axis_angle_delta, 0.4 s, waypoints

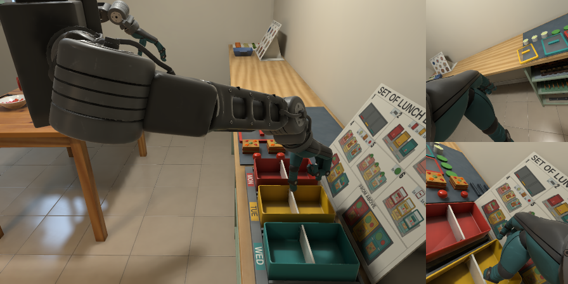R 446 -490 85, 1 0 -100, 100 0 1, 43, tips 15 7 125, 15 87 125, 6 44 74, -10 40 66. L 380 382 237, 0 0 -100, -100 0 0, 96, tips 15 12 123, 21 -106 124, 4 -106 125, -13 -107 122. Base. Camera -38 -912 495, 43 78 -44, 87 -49 -3

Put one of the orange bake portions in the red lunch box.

right position: 8.6 9.2 0.1; rotation: -0.02 0.02 1.00 26.2; gripper: 4.3; thumb: 0.0 0.0 0.0; index: 0.0 0.0 0.0; middle: 0.0 0.0 0.0; ring: 0.0 0.0 0.0
left position: 0.0 0.0 0.0
base: 0.0 0.0 0.0
